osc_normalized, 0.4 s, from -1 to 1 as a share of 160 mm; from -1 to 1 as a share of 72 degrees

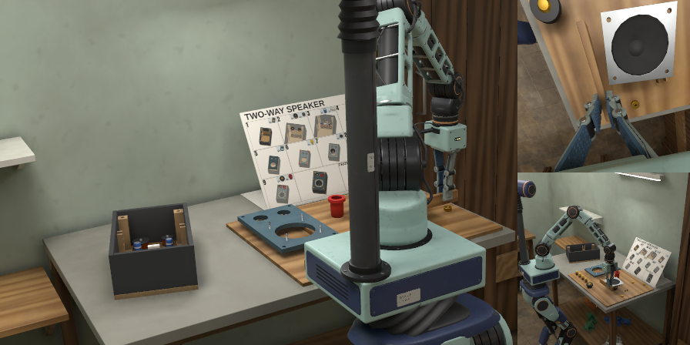R 358 -381 98, 1 0 -100, 100 0 1, 11. Base. Camera -1165 812 796, 87 -39 -31, -43 -90 -7

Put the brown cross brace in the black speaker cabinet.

[0.139, 0.480, 0.241, 0.003, 0.004, -0.030, 1.00, 0.000, 0.000, 0.000]
